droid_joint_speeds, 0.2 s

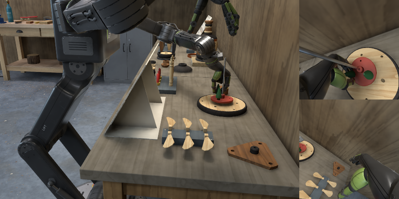R joints 98 54 -66 120 -104 98 -118, 448 -204 375, 0 0 -100, 100 0 0, 96, tips 15 -12 123, 21 106 124, 4 106 125, -13 107 122, -28 104 102. L joints 63 34 -76 93 37 -84 83, 545 165 67, -11 -5 -99, -90 -41 12, 19, tips 15 -27 125, 24 -62 126, 6 -61 126, -10 -41 61, -22 -40 55. Torso joints 452. Base. Camera 362 -1007 464, -11 93 -36, 99 12 1

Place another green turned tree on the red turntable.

[0.00, 0.00, 0.00, 0.00, 0.00, 0.00, 0.00, 0.00, 0.000, 0.000, 0.000, 0.000, 0.000, 0.000, 0.000, 0.000, 0.000, 0.000, 0.000, 0.000, 0.000, 0.000, 0.000, -0.01, -0.04, 0.01, 0.00, -0.03, -0.10, 0.13, 0.95, 0.000, 0.000, 0.000, 0.000, 0.000, 0.000, 0.000, 0.000, 0.000, 0.000, 0.000, 0.000, 0.000, 0.000, 0.000, 0.000, 0.000, 0.000, 0.00]
